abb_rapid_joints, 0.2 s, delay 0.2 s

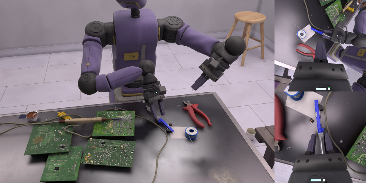R joints 78 17 -78 118 -141 95 70, 390 39 87, 47 17 -87, 34 -94 0, 25. L joints 85 45 -38 83 104 -100 170, 453 149 238, 3 -66 -75, -75 -51 42, 0. Torso joints 125. Camera 1182 -161 735, -82 12 -56, 16 99 -2
T_ROB_R: MoveAbsJ [77.5,17.4,-77.8,117.9,-141.3,95.2,69.5], vmax, fine, tool0;
T_ROB_R: g_MoveTo 25.0;
T_ROB_L: MoveAbsJ [85.2,45.0,-37.9,82.5,104.2,-99.9,170.2], vmax, fine, tool0;
T_ROB_L: g_MoveTo 0.0;
Set_torso [125.4];

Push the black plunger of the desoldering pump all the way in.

T_ROB_R: MoveAbsJ [76.2,17.8,-78.9,116.9,-142.7,93.6,69.2], vmax, fine, tool0;
